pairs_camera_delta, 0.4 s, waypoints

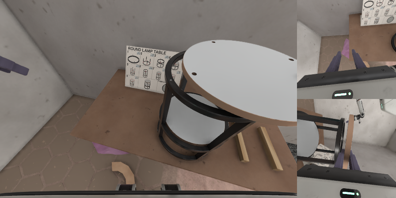R 372 -40 271, -91 -32 27, 0 -64 -77, 18. L -422 -93 351, 0 18 98, 99 15 -3, 45. Base. Head 0 50. Camera 1243, 0 -64 -77

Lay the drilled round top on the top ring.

R: position x=-1 y=+8 z=+10 rotation rx=+1.5 ry=-2.5 rz=+2.1 grip=-18 | L: position x=+0 y=+0 z=-1 | base forward=+0 left=+0 turn_left=+0.0
